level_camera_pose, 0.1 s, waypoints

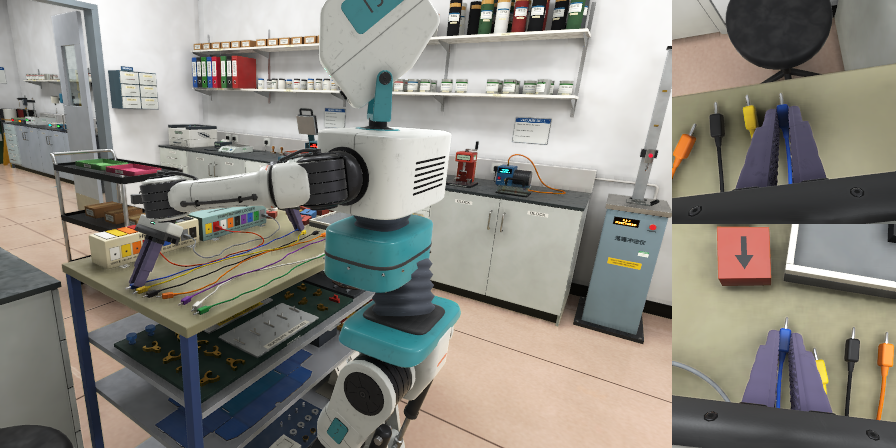R -124 454 1505, 28 86 42, 83 0 -56, 12. L -489 454 970, -28 87 -41, -82 0 57, 12. Base. Camera 471, 1 28 96, 100 -4 0
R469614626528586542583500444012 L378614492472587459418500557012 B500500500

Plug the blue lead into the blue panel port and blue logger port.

R469613626526587543585500447000 L377613493472587459418500557000
